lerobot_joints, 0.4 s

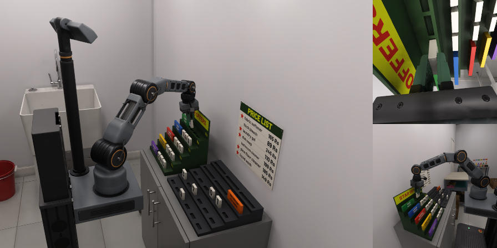R joints -33 39 68 -5 67 -54, 557 300 264, 15 -1 -99, -99 2 -15, 11. Torso joints 523. Base. Camera -90 -1188 978, 35 84 -42, 93 -37 4
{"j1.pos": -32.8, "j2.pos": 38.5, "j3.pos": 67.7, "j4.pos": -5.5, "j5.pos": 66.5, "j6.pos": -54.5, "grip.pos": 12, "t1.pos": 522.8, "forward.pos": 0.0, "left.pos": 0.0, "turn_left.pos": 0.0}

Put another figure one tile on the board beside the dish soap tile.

{"j1.pos": -33.3, "j2.pos": 42.0, "j3.pos": 65.4, "j4.pos": -5.5, "j5.pos": 65.1, "j6.pos": -53.8, "grip.pos": 0, "t1.pos": 522.8, "forward.pos": 0.0, "left.pos": 0.0, "turn_left.pos": 0.0}
